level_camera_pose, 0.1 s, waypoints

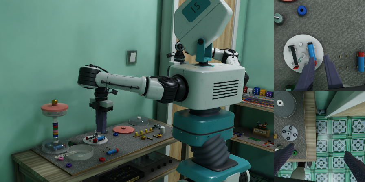R 267 375 1866, 0 100 0, 81 0 59, 128. L -168 539 1491, 0 100 1, 75 0 -66, 23. Base. Camera 621, 1 21 98, 100 -3 0
R567594716500600500581500559128 L458635623500600501575500434023 B500500500

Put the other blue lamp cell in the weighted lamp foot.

L464634613500600500576501435023
